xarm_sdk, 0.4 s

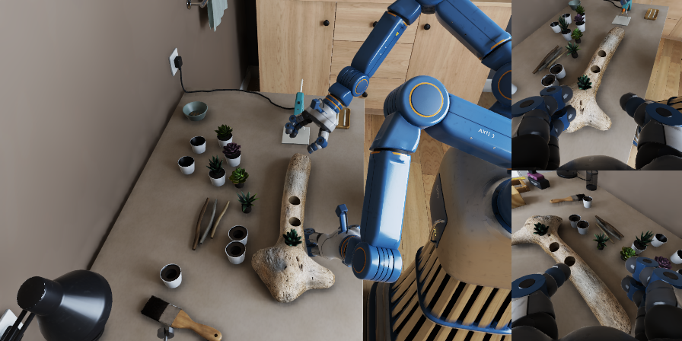R 572 -113 212, 59 58 -57, 73 -68 6, 66, tips 0 -44 116, 15 44 117, -15 44 117. L 476 233 210, 40 -69 -60, -88 -48 -4, 56, tips 0 40 116, 16 -38 117, -15 -39 117. Camera 495 864 1027, 16 -70 -69, -98 -18 -5
right.set_servo_cartesian([572.1, -113.2, 211.5, 174.1, -55.1, 51.8])
right.set_gripper_position(489)
right.move_thumb(0.0, -44.3, 115.9)
right.move_index(15.3, 44.2, 117.4)
right.move_middle(-15.3, 44.2, 117.4)
left.set_servo_cartesian([475.7, 232.6, 209.9, -176.5, -53.0, -64.2])
left.set_gripper_position(417)
left.move_thumb(0.0, 40.3, 115.7)
left.move_index(15.8, -38.2, 117.1)
left.move_middle(-15.3, -38.8, 117.3)

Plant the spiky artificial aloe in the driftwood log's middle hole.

right.set_servo_cartesian([615.9, -62.7, 166.3, 171.0, -55.5, 44.8])
right.set_gripper_position(550)
right.move_thumb(0.0, -49.1, 116.0)
right.move_index(15.3, 47.8, 117.4)
right.move_middle(-15.3, 47.8, 117.4)
left.set_servo_cartesian([454.8, 248.8, 220.7, -176.7, -53.0, -64.2])
left.set_gripper_position(421)
left.move_thumb(0.0, 41.1, 115.9)
left.move_index(15.2, -38.2, 116.6)
left.move_middle(-15.2, -38.7, 117.3)
